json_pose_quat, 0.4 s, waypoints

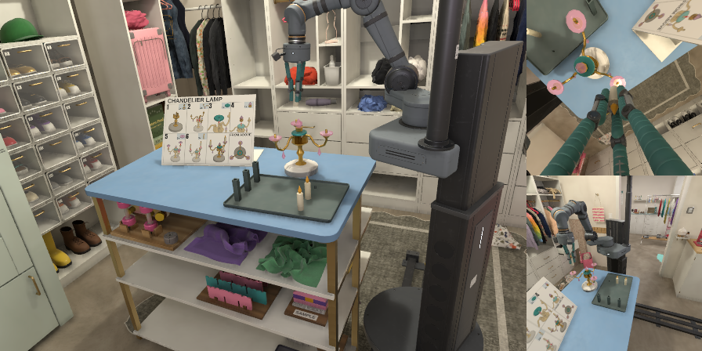R 526 99 266, 3 7 -100, 87 49 6, 18. Base. Camera -483 1107 599, 71 -57 -41, -65 -75 -9
{"arm": {"position": [0.526, 0.099, 0.266], "rotation": [0.002, -0.505, -0.862, -0.037], "gripper": 0.018}, "base": [0.000, 0.000, 0.000]}

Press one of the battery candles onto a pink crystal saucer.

{"arm": {"position": [0.536, 0.092, 0.222], "rotation": [-0.005, -0.505, -0.863, -0.004], "gripper": 0.000}}
